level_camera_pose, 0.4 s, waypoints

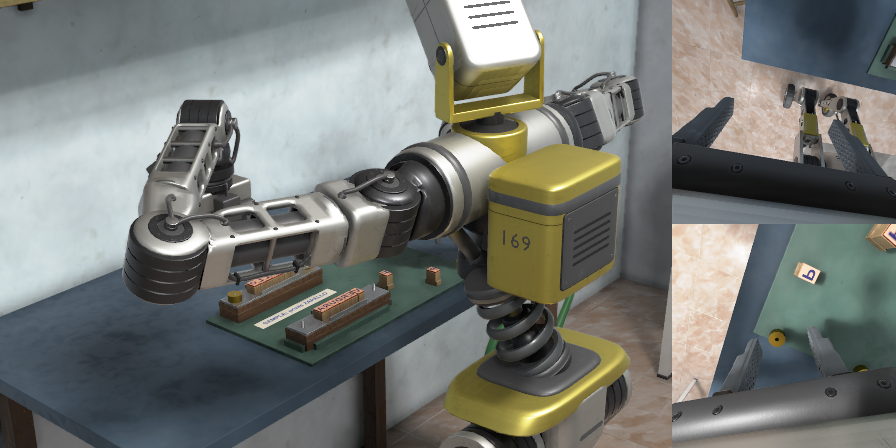R 202 815 1973, 0 100 0, -100 0 7, 54. L -186 623 1419, 0 100 0, 68 0 74, 110. Base. Camera 895, -1 37 93, 100 3 0
R550704743500600500400500507054 L453656605500600500568500574110 B500500500

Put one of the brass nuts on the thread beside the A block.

R555708748500600500400500503054 B499500500
